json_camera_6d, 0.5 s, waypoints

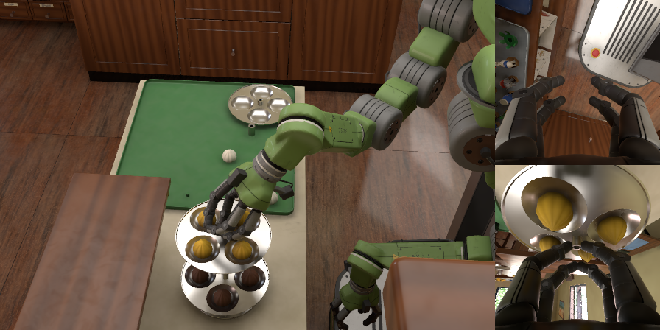R -56 116 1096, -59 70 41, 34 67 -66, 9, tips 19 -14 146, 18 12 146, -18 6 145, -18 -5 145. L 272 391 1493, 0 71 71, 97 -16 16, 39, tips 18 27 147, 18 -27 147, -18 -27 147, -18 27 147. Base. Camera 1889, 1 -71 -71
{"right": {"position": [-0.056, 0.116, 1.096], "rotation": [0.737, 0.251, 0.627, 0.338, 0.667, -0.664], "gripper": 0.009, "thumb": [0.019, -0.014, 0.146], "index": [0.018, 0.012, 0.146], "middle": [-0.018, 0.006, 0.145], "ring": [-0.018, -0.005, 0.145]}, "left": {"position": [0.272, 0.391, 1.493], "rotation": [-0.224, -0.690, 0.689, 0.975, -0.155, 0.161], "gripper": 0.039, "thumb": [0.018, 0.027, 0.147], "index": [0.018, -0.027, 0.147], "middle": [-0.018, -0.027, 0.147], "ring": [-0.018, 0.027, 0.147]}, "base": [0.000, 0.000, 0.000]}

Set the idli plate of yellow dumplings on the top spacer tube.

{"right": {"position": [-0.056, 0.128, 1.104], "rotation": [0.734, 0.244, 0.634, 0.351, 0.664, -0.660], "gripper": 0.000, "thumb": [0.018, -0.002, 0.141], "index": [0.018, -0.005, 0.138], "middle": [-0.018, -0.010, 0.137], "ring": [-0.018, 0.010, 0.137]}, "left": {"position": [0.272, 0.391, 1.493], "rotation": [-0.224, -0.689, 0.689, 0.975, -0.155, 0.161], "gripper": 0.039, "thumb": [0.018, 0.028, 0.147], "index": [0.018, -0.028, 0.147], "middle": [-0.018, -0.028, 0.147], "ring": [-0.018, 0.028, 0.147]}, "base": [0.001, 0.001, 0.000]}
